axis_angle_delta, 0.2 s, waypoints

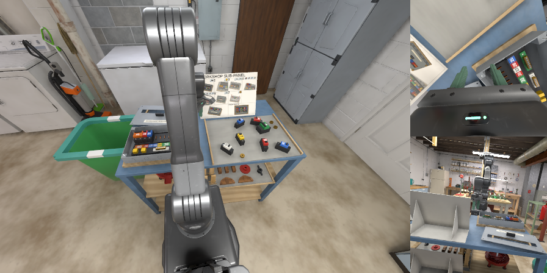R 538 -89 141, 0 1 -100, -82 57 1, 53. Camera -91 -14 667, 66 -12 -74, -18 -98 0

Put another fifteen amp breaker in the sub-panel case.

position: 0.4 -6.3 -0.1; rotation: -0.09 0.02 -1.00 6.4
